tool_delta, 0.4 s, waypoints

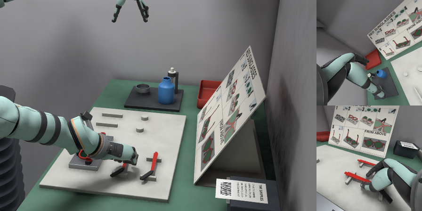R -69 617 995, 8 79 61, 99 0 -13, 10, tips 13 23 104, 13 55 105, 5 37 63. L -80 317 1348, 0 100 0, -98 0 -20, 81, tips 13 10 103, 18 -89 104, 3 -90 105. Base. Camera 1472, 1 41 91, 100 -3 0

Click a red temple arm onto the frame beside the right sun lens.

R497499504500500500498t499502500i499498500m500500500 L500500500 B500500500
